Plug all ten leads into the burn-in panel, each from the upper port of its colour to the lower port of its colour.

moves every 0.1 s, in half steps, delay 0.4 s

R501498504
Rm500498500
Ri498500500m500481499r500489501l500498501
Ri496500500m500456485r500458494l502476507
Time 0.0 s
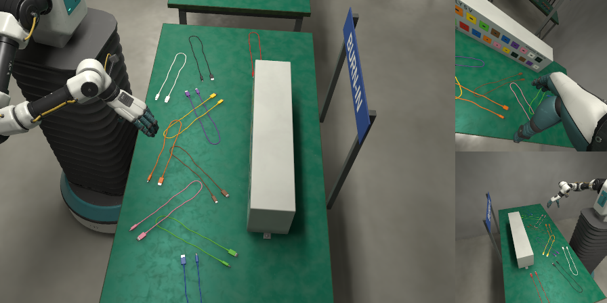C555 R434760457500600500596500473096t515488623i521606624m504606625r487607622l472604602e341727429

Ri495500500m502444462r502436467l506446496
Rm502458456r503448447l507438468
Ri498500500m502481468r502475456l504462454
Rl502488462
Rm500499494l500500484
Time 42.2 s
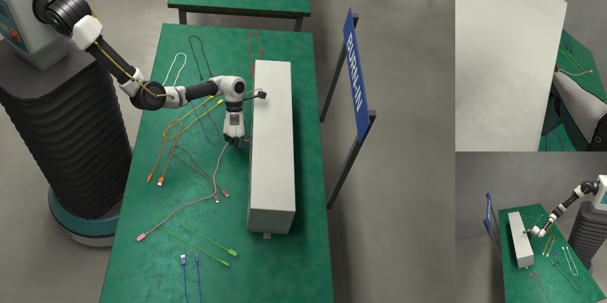C555 R518823487513599499496500400001t518535606i519559608m506543574r490541566l479539560e438758486

Rt501510494i502489493m500500498r500500498l500501498
Rt502518489i504483487m500500497r500500497l500500497
Rt502514492i503486491m500500497l501500497
R502494502500500500500t502513493m500500497r500500497l501500497
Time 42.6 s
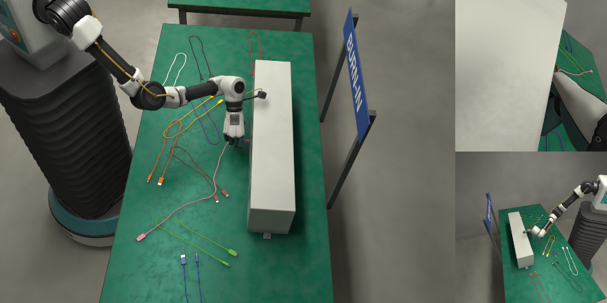C555 R518823487513599499496500400000t518536606i519554609m506543574r490541566l479539560e438758486

R506490502500504504500t503515491i503485490m500500497r500500497
R508488504500508508500t503513493i503487492m500500497l500500498
R510490507500514502500t503516490i504484489m500500497r500500497l500500498
R512494507500516492500t504520487i505482485m500500497l500500498
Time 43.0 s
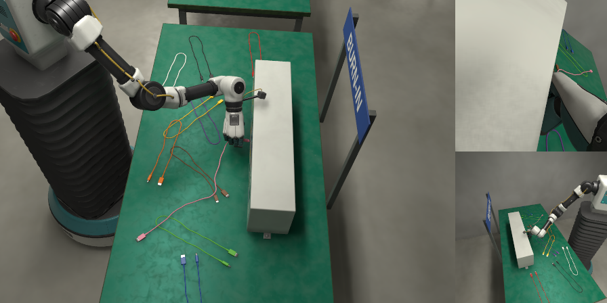C555 R518823487513599499496500400000t517540604i520550606m506544571r490541564l479539557e438758486

R512496507499510482500t504522484i505479482m500500497r500500497l500501498
R512498505497502478500t505524482i506477480m500500497r500501497l500501498
R514496503497494484500t505525480i506476478m500500497
R516494501498492494500m500501498l500501499
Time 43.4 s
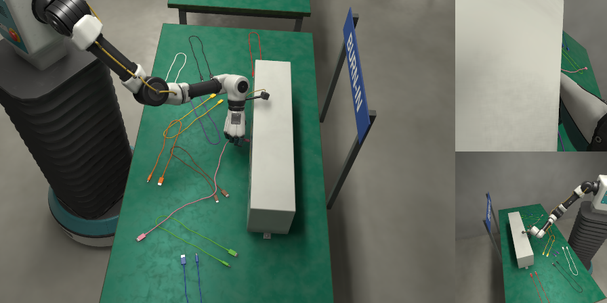C555 R519822488510599498489500401000t517541605i519550607m506544567r490541560l479539554e440757490

R516490503500496506500r499501499
R510488505501504512500t506525479i507475477l500501499
R510488507502508506500r499501499l500501499
R510492507500506496500r500501499
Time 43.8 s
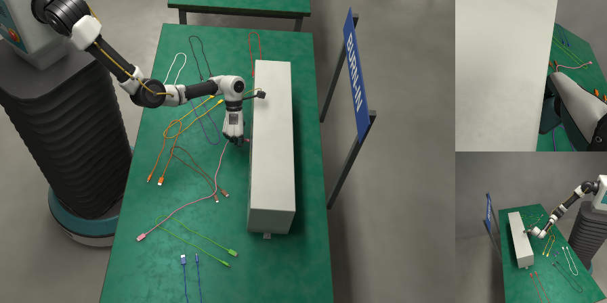C555 R520823488521598497488500401000t517542606i519550608m506544563r491541557l479540552e438759489

R510494505498504494500t506525479i507475476
hold
hold
R506488498501492510500
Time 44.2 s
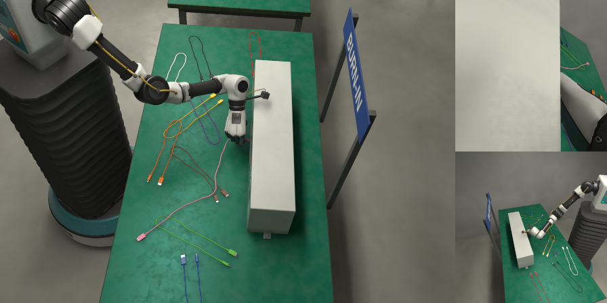C555 R521822488517599497485500401000t517542606i519550608m506545562r490542556l478542551e441758492

R506486494503486518500
R508486497501496512500
R508492502498508496500m500500501
R510498505497508484500
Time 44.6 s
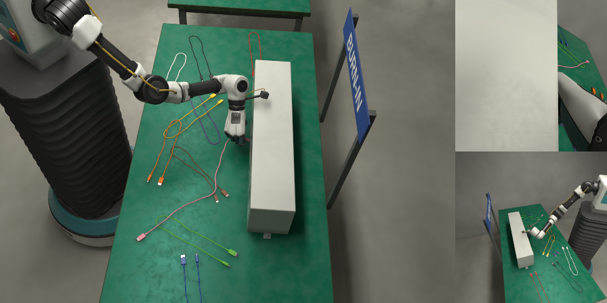C555 R521823488518598497484500401000t517542606i519550608m506545562r490543556l478542551e440758493

R510502503497502480500
R510498501499494486500
R512496499500492496500
R512492499502496506500
